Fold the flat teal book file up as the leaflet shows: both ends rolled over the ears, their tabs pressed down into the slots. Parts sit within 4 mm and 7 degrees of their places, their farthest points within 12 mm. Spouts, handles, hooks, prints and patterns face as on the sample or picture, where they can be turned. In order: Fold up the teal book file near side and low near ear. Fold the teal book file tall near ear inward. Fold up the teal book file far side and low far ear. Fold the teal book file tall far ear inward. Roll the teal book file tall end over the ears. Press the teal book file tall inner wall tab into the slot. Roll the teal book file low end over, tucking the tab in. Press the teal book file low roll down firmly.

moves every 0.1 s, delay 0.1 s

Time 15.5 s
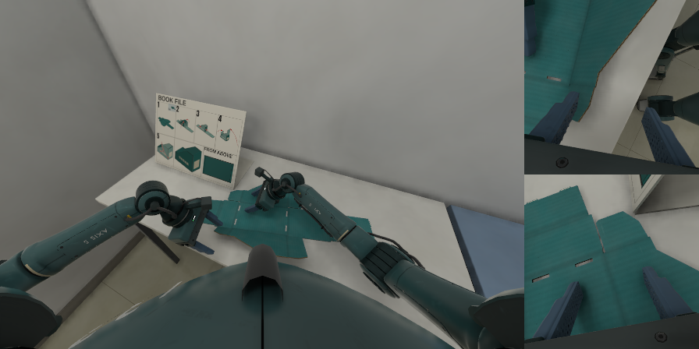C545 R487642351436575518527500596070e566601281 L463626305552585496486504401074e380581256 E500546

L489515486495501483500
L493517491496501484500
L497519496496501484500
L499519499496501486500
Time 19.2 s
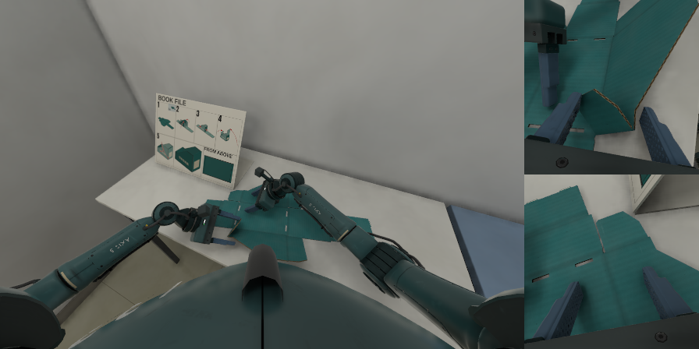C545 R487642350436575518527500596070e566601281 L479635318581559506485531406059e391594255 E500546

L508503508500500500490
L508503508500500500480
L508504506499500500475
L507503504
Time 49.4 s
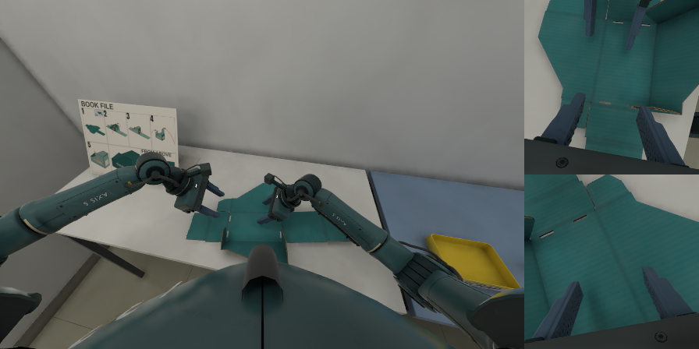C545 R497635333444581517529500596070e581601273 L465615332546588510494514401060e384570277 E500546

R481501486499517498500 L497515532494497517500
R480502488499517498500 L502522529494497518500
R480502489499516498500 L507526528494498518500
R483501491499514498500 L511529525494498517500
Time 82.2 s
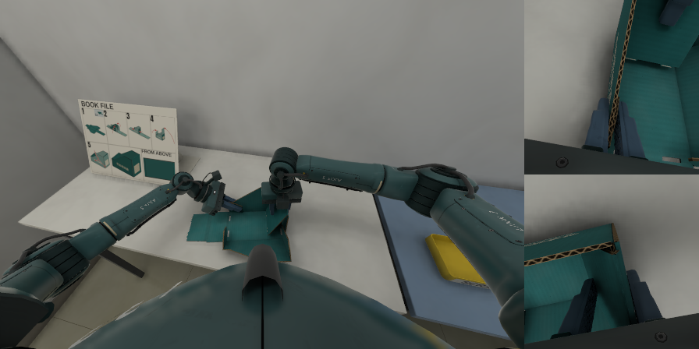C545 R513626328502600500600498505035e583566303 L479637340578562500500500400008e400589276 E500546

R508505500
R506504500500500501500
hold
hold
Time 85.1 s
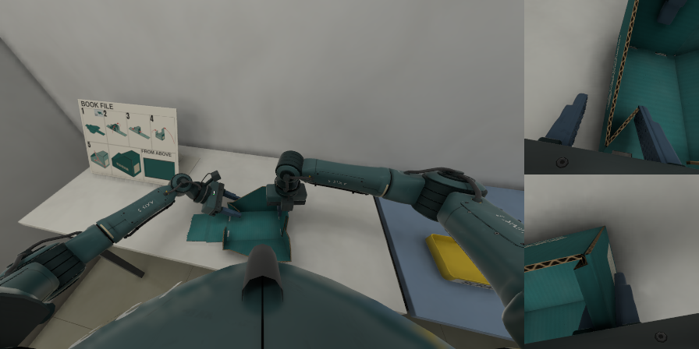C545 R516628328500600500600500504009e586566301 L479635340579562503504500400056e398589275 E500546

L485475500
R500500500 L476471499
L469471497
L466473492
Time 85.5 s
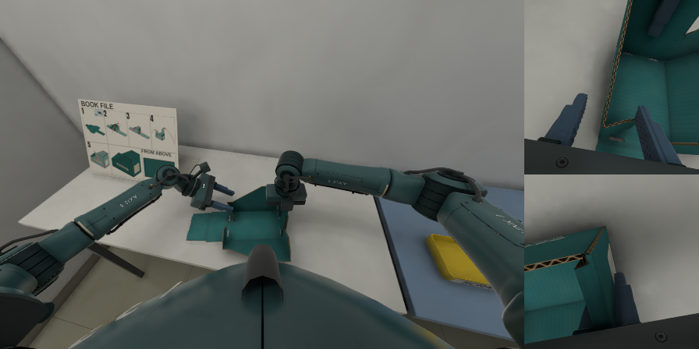C545 R516628328500600500600500504009e586566301 L469623340579562504505501400056e390583272 E500546

L469478484500500500493
L477487472500500499500
L485495461500499497484
L494501453500498497500
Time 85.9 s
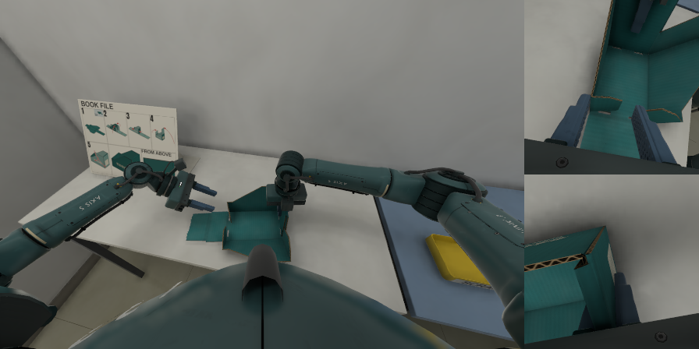C545 R516628328499600500600501505009e586566301 L459617329580560505506501400040e379576261 E500546

L500506449500498497460
L507511450500499497500
L513516452500499497500
L521521455500499497500
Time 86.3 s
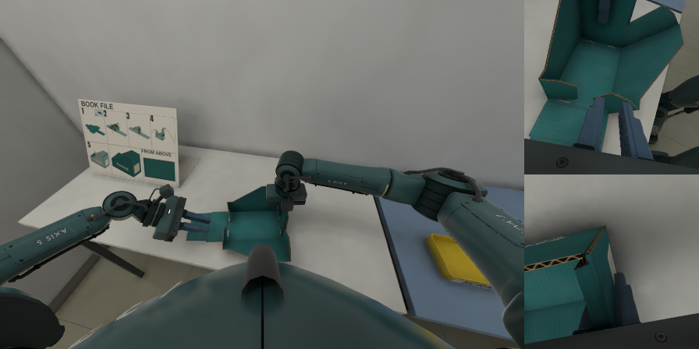C545 R516628328499600500600501505009e586566301 L461621308582557508509501400009e372570247 E500546

L526524458500498497500
L530524463500498497500
L533522467500498497500
L538518476
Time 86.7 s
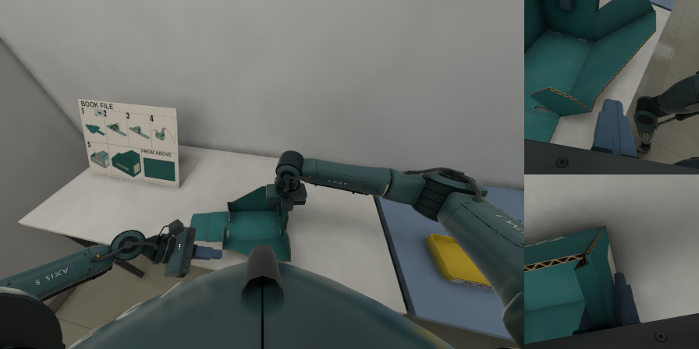C545 R516628328499600500600501505009e586566301 L474630292584553510512500401000e374575241 E500546

L542513485
L547507494
L549503499
L546499504500498500500
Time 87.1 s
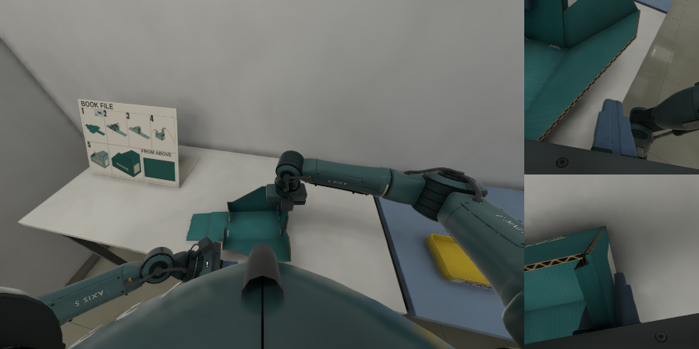C545 R516628328499600500600501505009e586566301 L493634288584553510511500401000e384589244 E500546

L542494507500496500500
L535488511500494501500
L530483516500492501500
L521481521500489500500
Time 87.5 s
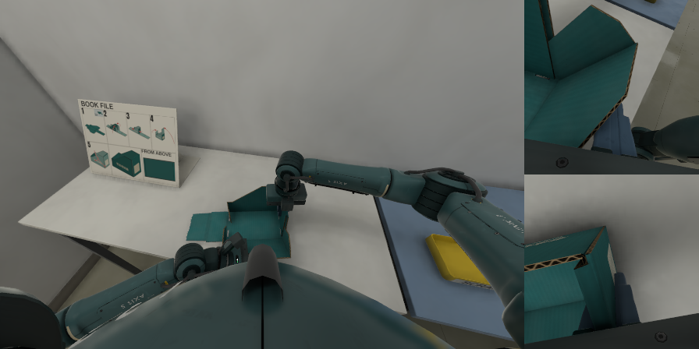C545 R516628328499600500600501505009e586566301 L509629292583553516519500402000e399602245 E500546

R500500499 L514481524500485500500
L508483525500483500500
R500501498 L505485526500483500500
R499503495 L502489528500487500500
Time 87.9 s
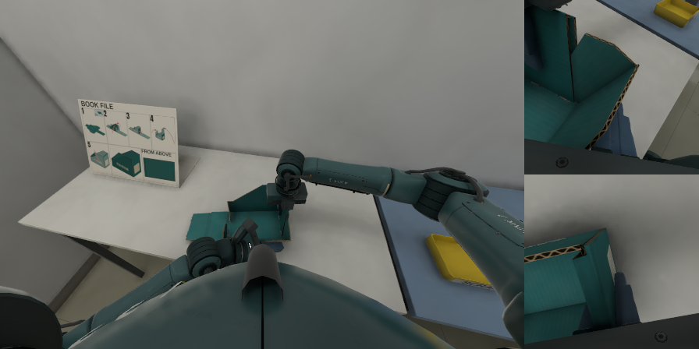C545 R516627329499600500600501504009e586566301 L513623301578554533540500408000e410609241 E500546

L500490529501492500500
L499493528502496500500
L500496522
L500496519
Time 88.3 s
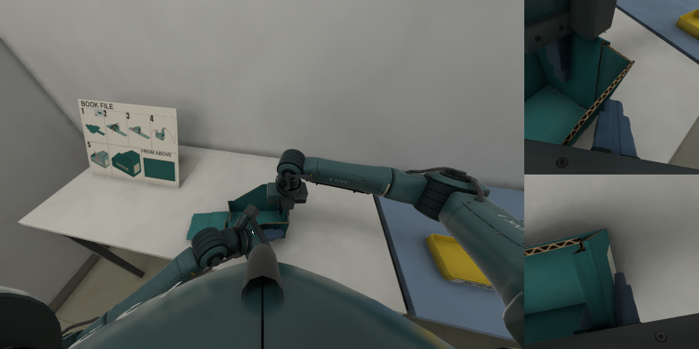C545 R516627329499600501600501504009e586566301 L513621309575554538546499411000e414610244 E500546

L499496516
hold
R497503490499499500497
L500497511
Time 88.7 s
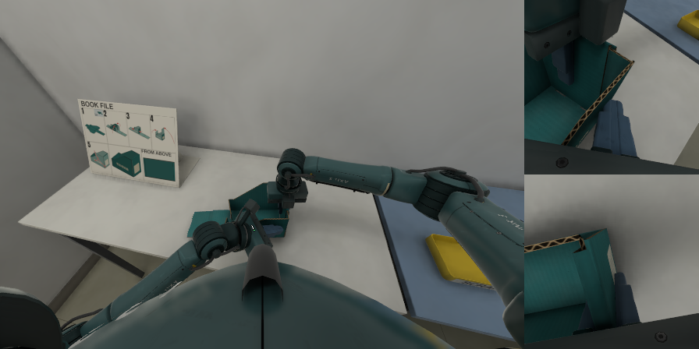C545 R517627330499600501600501503009e586566301 L513620311575554537545499411000e414610246 E500546

hold
hold
hold
hold
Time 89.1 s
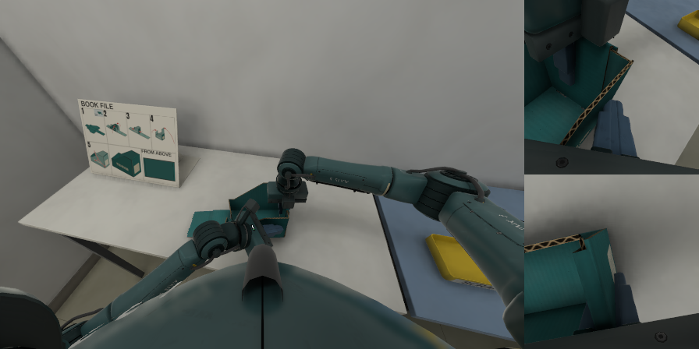C545 R517627329499600501600501503008e586566301 L513620311575554537545499411000e414610246 E500546

L497496506502499499500
L492495503502501499500
L482493499503504499500
L471492496503506500500
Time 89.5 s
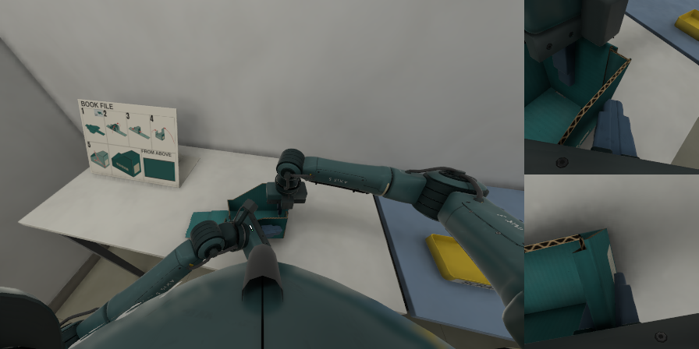C545 R515627328498600500600502503008e586566302 L511620309577554534541498409000e410608246 E500546

L457492498503507500500
L451493498501509500500
R502505498 L447496501501510501500
R502507499499499499500 L447498506500508502500
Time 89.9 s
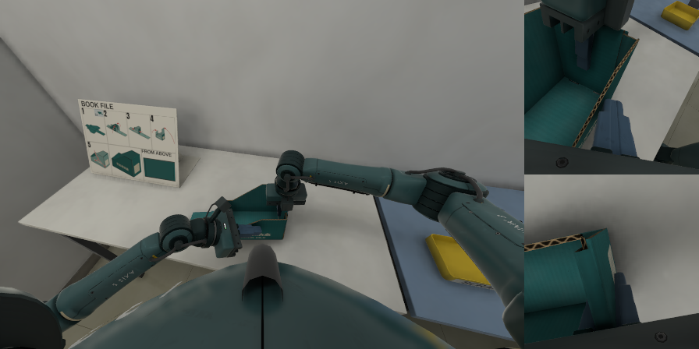C545 R516627328499600501600501503009e586566301 L492617308581554525529500404000e389594248 E500546

R502508499 L449502512499503505500
R503510499499498498500 L451503517498498508540
R502511500 L460505516495494508540
R502513501 L469505515493490507540
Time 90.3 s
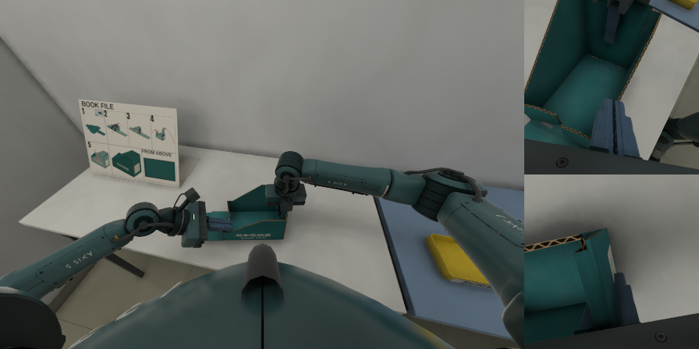C545 R515627328500600502600500504008e586567302 L473618314575561523530499405010e379582248 E500546

R502514501 L477504515492488506540
R502515502497500498500 L482503514491486506537
L484503513490486506500
L485503513490486506500
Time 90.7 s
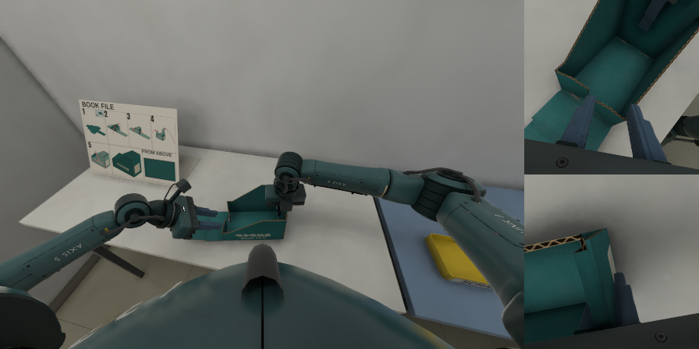C545 R515628329500600502600500504008e585567302 L464619319565571528548491413046e377579250 E500546

R503516501 L485503513490486506500
L486503512490486506500
L486504512490486506500
L487505511490486506500
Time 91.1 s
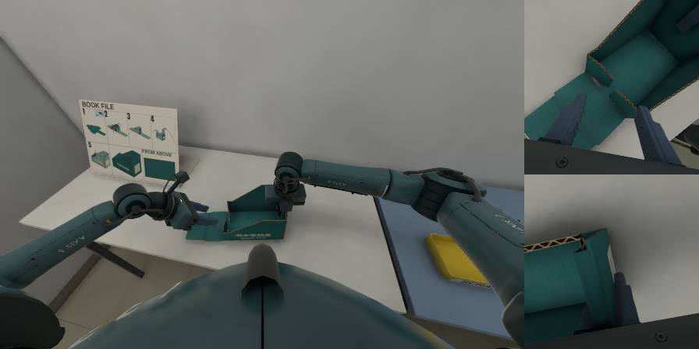C545 R515628328500600503600500504008e586567302 L458620324552580529566485426056e378580253 E500546

L487505510490486506500
L486506509490486506500
L486507507490487506500
L487508506490487505500
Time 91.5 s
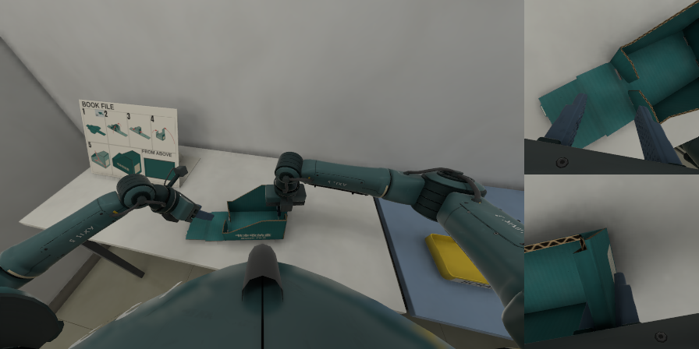C545 R515628328500600503600500504008e586567302 L452622327539588527580482443056e381581257 E500546

L488509505491486505500
L487509504491486506500
L487510503490486506500
L488511503490486506500
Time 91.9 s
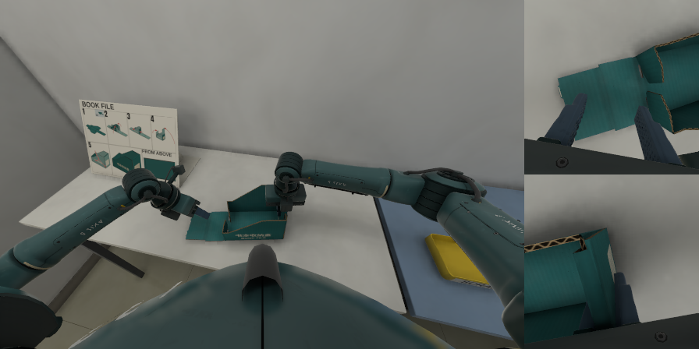C545 R515628328500600503600500504008e586567302 L447626328527594521591482463056e383583261 E500546

L488512501490486506500
L488513500490487506500
L488514499490487506500
L489514498490486506500
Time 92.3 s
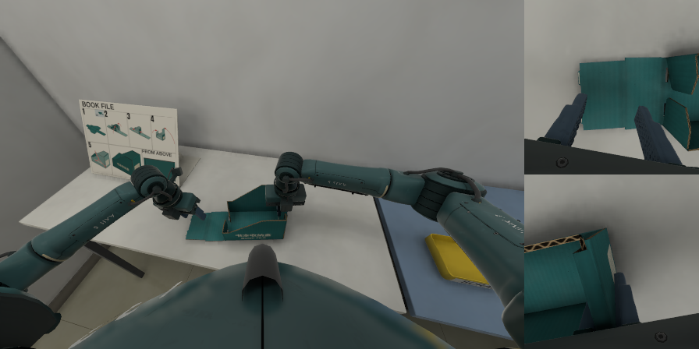C545 R515628328500600503600500504008e586567302 L442631327515598512598487484056e386585264 E500546

L489513498491487505500
L490512499492488505500
L492510499493491504500
L495507500495494503500
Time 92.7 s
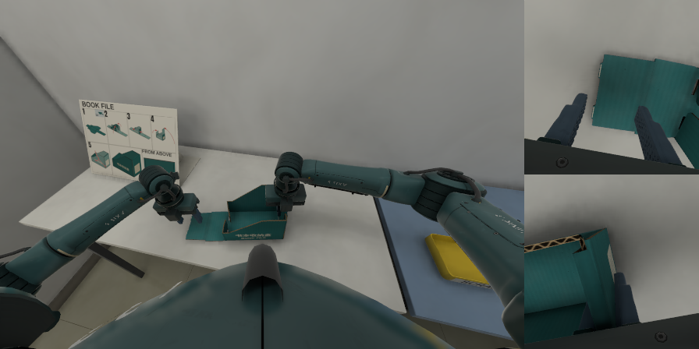C545 R515628328500600503600500504008e586567302 L438635326507600502600493502056e388586266 E500546

L497504501
hold
hold
R502515501 L501504502
L502508503
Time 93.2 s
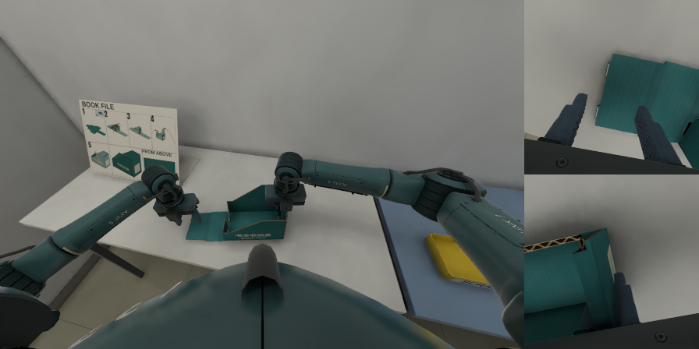C545 R515628328500600503600500504008e586567302 L437636326505600501600495505056e389586266 E500546

L503513503
L503516503499501500500
L503517503
L502515503
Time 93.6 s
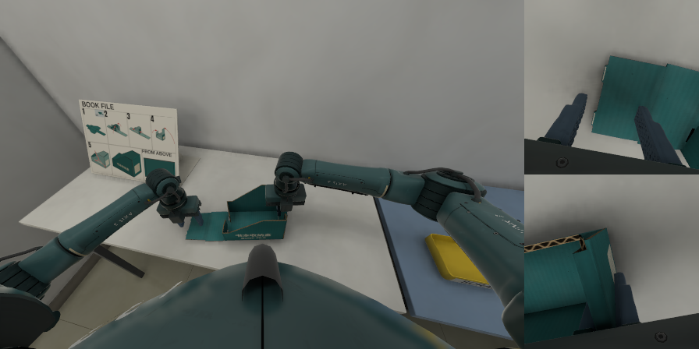C545 R515628328500600503600500504008e586567302 L438641326505600500600495504056e391588267 E500546

L502511503
L501507502
hold
R502515501
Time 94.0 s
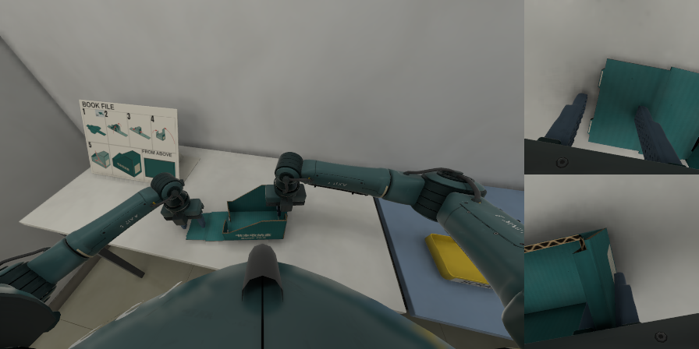C545 R515628329500600504600500504008e586567302 L439644326506600500600494503056e391589267 E500546

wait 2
L504503502500500499500
L508503503
L510502503
L508502502500499499500
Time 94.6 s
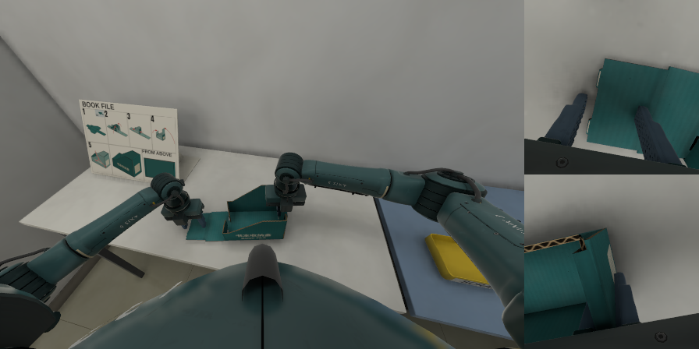C545 R516628329500600504600500504008e586567302 L440644327507600500600493503056e392589267 E500546

L505502501
L503501501500500500500
L504499501500500503500
L504497501499500506500
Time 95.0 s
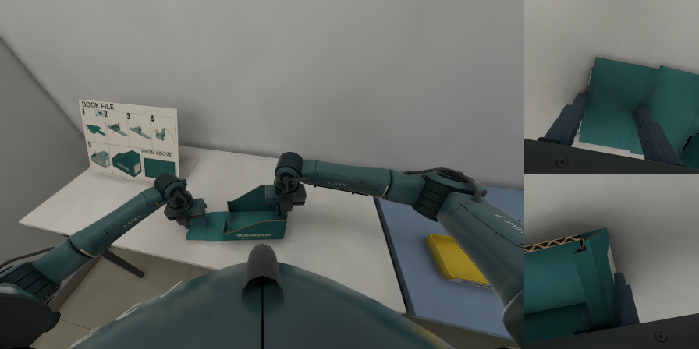C545 R516628329500600503600500504008e586567302 L442644327506600501600494504056e393590268 E500546

L506495501499500509500
L507493502499500511500
L509490502499500512500e512498519
L511489502499500511500e510493522
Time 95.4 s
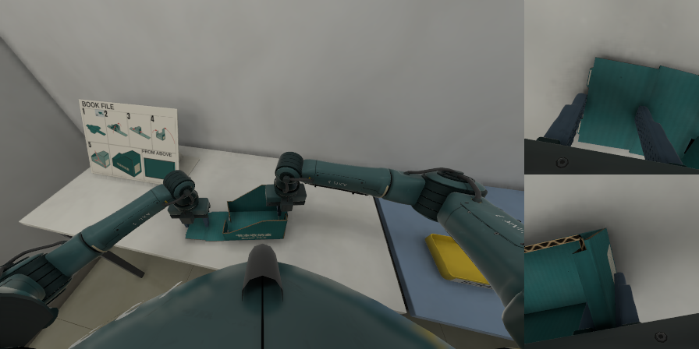C545 R516628329500600503600500504008e586567302 L442641327490600500599510504057e397589274 E500546

L514489501499500507500e508490521
L516489501499501503500e506489518
L519490501500501499500e503489515
L520491502500501494500e500490511
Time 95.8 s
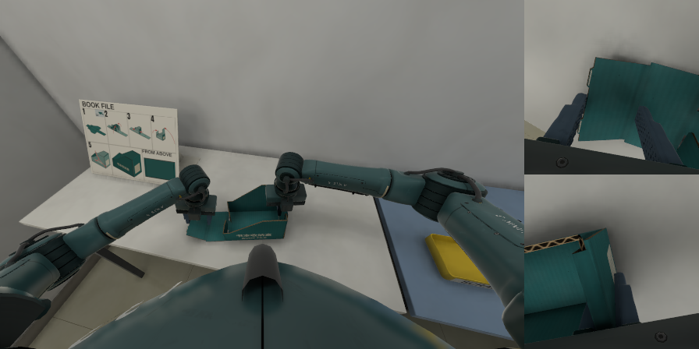C545 R516628329500600504600500504008e586567302 L445635327478598500598522504057e399585282 E500546

L521492502500500489500e497494504
L522494502500500485500
L522497502500501486500
L520498502500501490500
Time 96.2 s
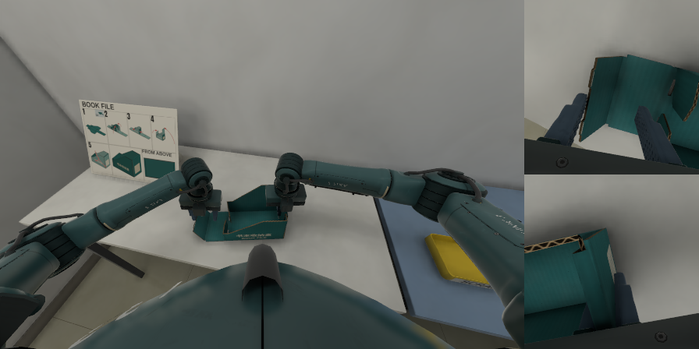C545 R516628329500600504600500505008e586567302 L453631327491600500600509504056e398583282 E500546

L519500502
L517503502500499499500
L514505502500500502500
L511505502499500503500
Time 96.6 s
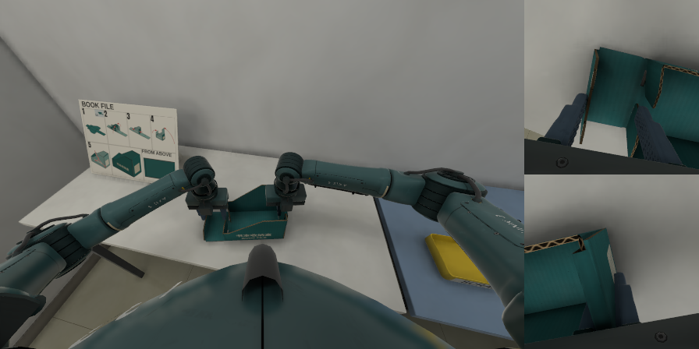C545 R516628329500600504600500505008e586567302 L460631327496600501600504504056e402585284 E500546

L507504502499500502500
hold
L495500501500500498500
L489497501500500494500
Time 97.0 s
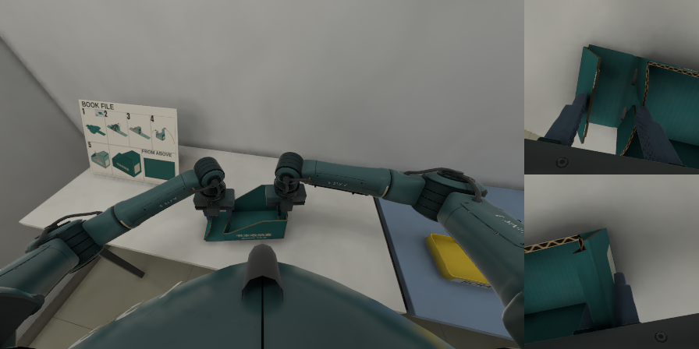C545 R516628329500600504600500505008e586567302 L463631327494600500600506503056e404585285 E500546

L483496501500500492500
L480497501500500491500
L479499501500500491500
L480500501500500492500
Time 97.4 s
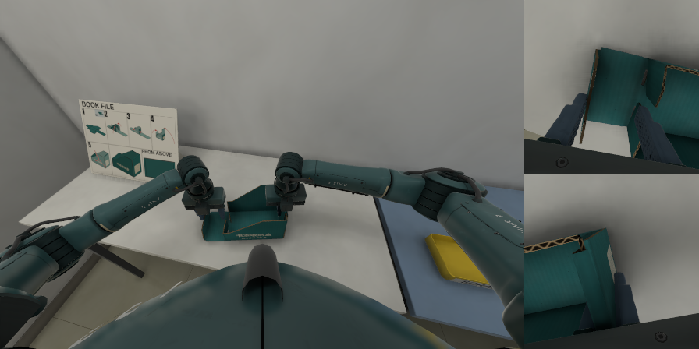C545 R516628329500600504600500504008e586567302 L455630327505600501600495504056e394583279 E500546

L484500501
L486499501500500498500
L481499501
L473499501500500499480
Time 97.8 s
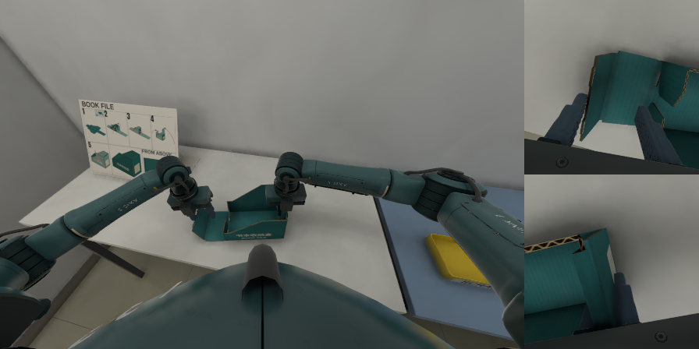C545 R515628329500600504600500504008e586567302 L449629327511599501599489503056e388580274 E500546

L468502500500500498500
L466505501500500497500
L469511501500500496500
L476515501500500496500
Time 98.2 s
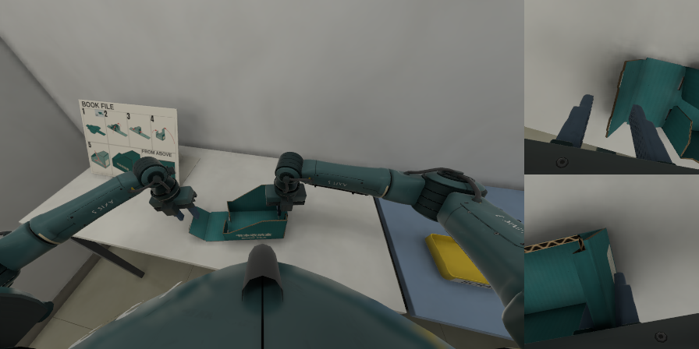C545 R516628329500600504600500504008e586567302 L435630326515599501599485504036e380575266 E500546

L484515501499500497500
L490512501499500498500
hold
hold
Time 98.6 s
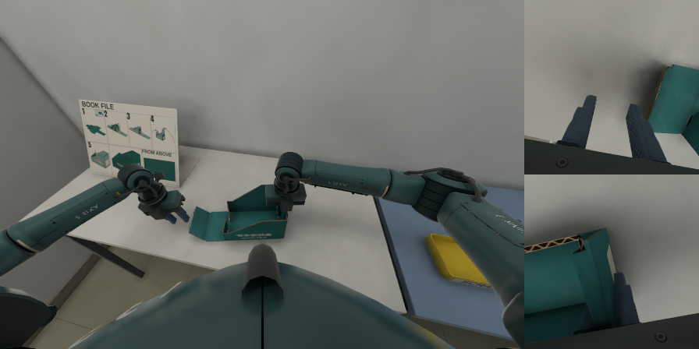C545 R516628329500600504600500504008e586567302 L429635326519598501598481504036e378575263 E500546

L500502502
hold
hold
L500505505
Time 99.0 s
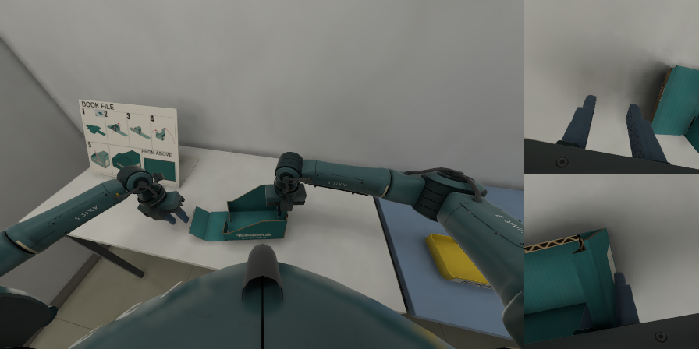C545 R516628329500600504600500504008e586567302 L429635326519598501598481504036e379575263 E500546

L500509508
L502514513500500501500
L506517515500500502500
L515515513500500503500
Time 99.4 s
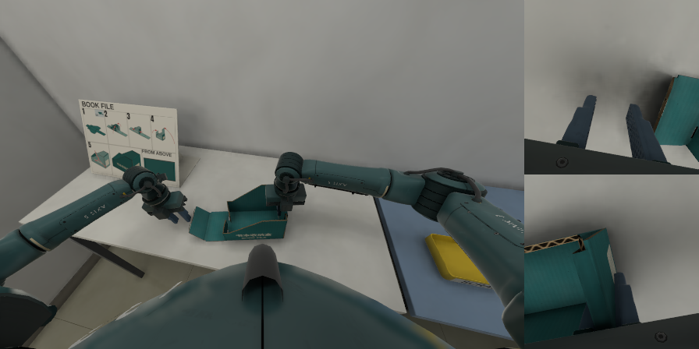C545 R516628329500600504600500504008e586567302 L430640330517598501598483504036e382578266 E500546

L522510509500500504500
L526506506500500504500
L525503504
L519501502499500499500
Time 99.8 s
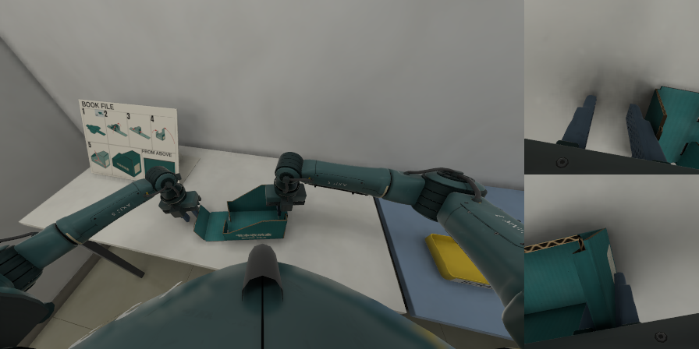C545 R515628329500600504600500504008e586567302 L440642332513599501599487503036e389582272 E500546

L513497502500500495500
L509493502500500491500
L510490502500500486500
L512489501500500483500
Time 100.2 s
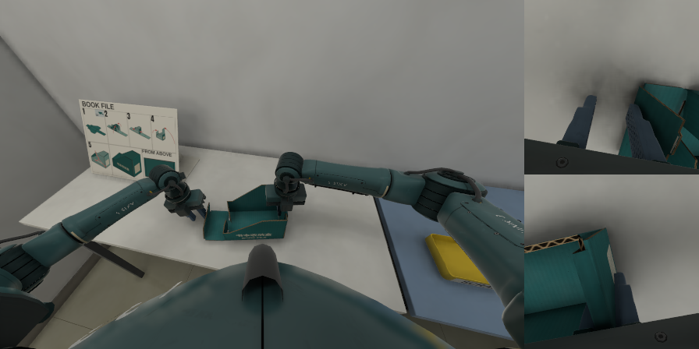C545 R516628329500600504600500504008e586567302 L444639333524597501597476504036e388582271 E500546

L514489501501500482500
L517489501501501481500
L519490501500501481500
L521492501500500481500
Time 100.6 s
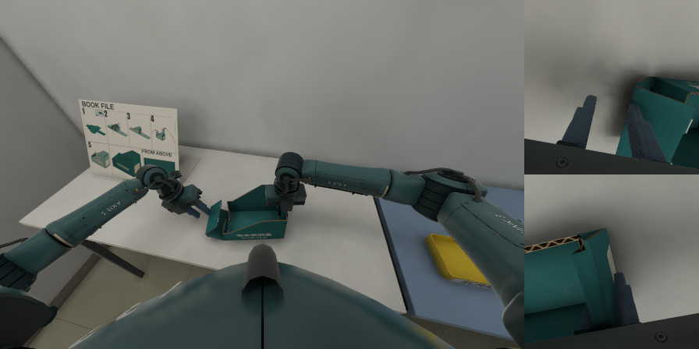C545 R516628329500600504600500504008e586567302 L450634333548588502588452503036e386583267 E500546

L522493501500500482500
L522493501500501485500
L523493501500501488500
L523492501500500491500
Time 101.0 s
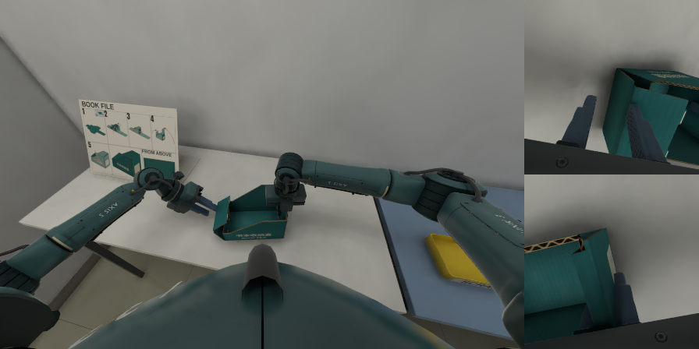C545 R516628329500600504600500504008e586567302 L458630333566575503575434503036e388586266 E500546

L522492501
L521494502500500502500
L520498503500500507500
L516504502499500512500
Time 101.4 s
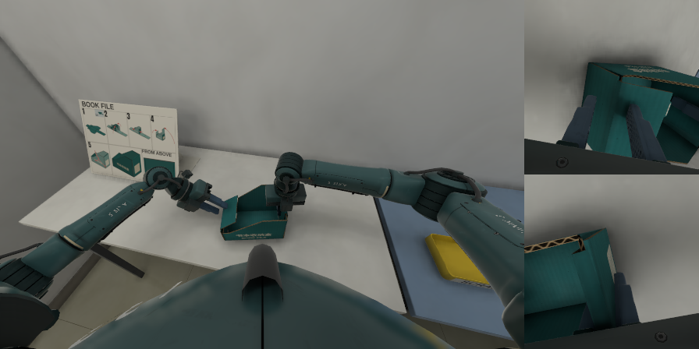C545 R515628329500600504600500504008e586567302 L467627333565576503576435502036e391587269 E500546

L511508502499500516505
L507511502499500518500
L504513502499500518500
L501515501499500519500
